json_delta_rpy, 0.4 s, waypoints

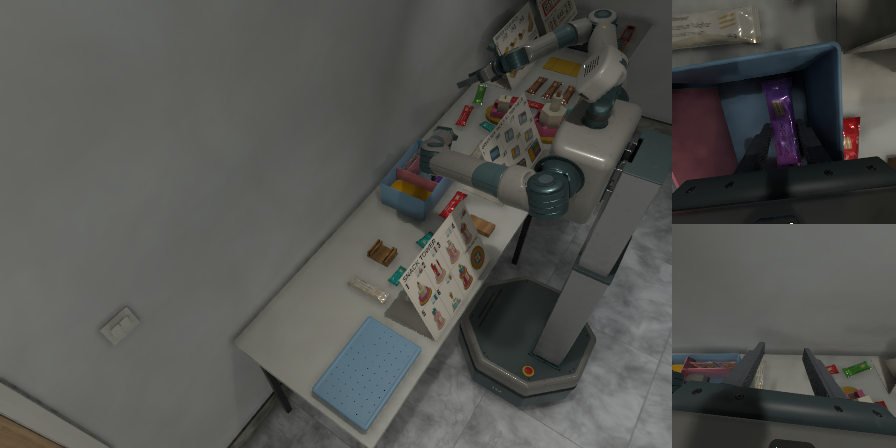R 616 -398 385, 76 -10 -64, -14 -99 -1, 70. L 581 -151 25, 0 0 -100, -100 -1 0, 47. Base. Camera -77 1241 1560, 45 -47 -76, -80 -60 -10

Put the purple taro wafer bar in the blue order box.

{"right": {"position": {"x": 0.1, "y": 0.1, "z": -0.1}}, "left": {"position": {"x": -0.2, "y": 0.6, "z": -5.2}, "rotation": {"roll": 0.1, "pitch": -0.3, "yaw": 0.0}, "grip": 0.29}, "base": {"forward": 0.0, "left": 0.1, "turn_left": 0.0}}
